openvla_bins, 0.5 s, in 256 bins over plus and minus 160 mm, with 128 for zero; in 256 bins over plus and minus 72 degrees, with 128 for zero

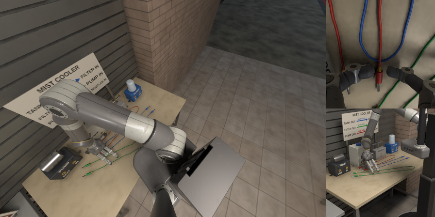R -469 328 863, 0 54 84, 80 50 -32, 21, tips 0 -24 158, 30 125 157, 0 21 160, -30 123 158. Base. Camera 917, 0 -53 -85

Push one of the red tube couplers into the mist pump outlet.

128 132 135 128 128 128 22 128 131 127 128 128 128 128 125 128 128 128 128 128 128 128
